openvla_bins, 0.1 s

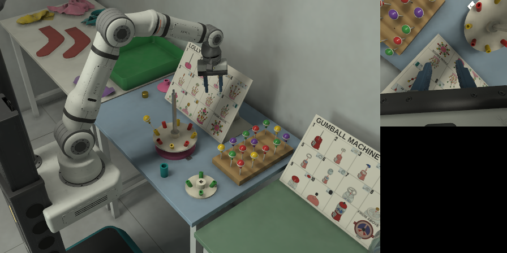R 91 -147 1632, 8 78 62, -100 4 8, 43. Base. Camera 1191, 0 -77 -64

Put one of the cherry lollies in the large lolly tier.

145 140 133 130 127 129 100 128 128 128
